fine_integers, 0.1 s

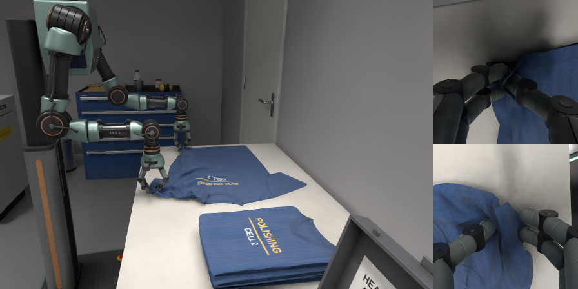R 315 -256 22, 0 0 -100, -95 31 -1, 23, tips 0 -19 145, 12 22 146, -12 22 146. L 502 228 25, 0 0 -100, 96 -30 0, 0, tips 0 8 146, 12 -6 146, -12 -5 147. Base. Camera 252 -1380 559, 25 92 -31, 97 -26 2
31511,-25558,2172,-18482,25375,-75,2342,0,-1869,14526,1152,2175,14614,-1152,2190,14628,50152,22788,2516,-25287,-18630,12,0,0,798,14552,1152,-639,14644,-1151,-533,14678,0,0,0

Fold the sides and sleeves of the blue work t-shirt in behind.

31373,-25589,2293,-18476,25371,-82,6329,0,-4069,14526,1151,3975,14614,-1152,3990,14628,50152,22798,2493,-25284,-18629,12,0,0,-2035,12784,1152,1545,13461,-1152,1683,13449,0,-7,0
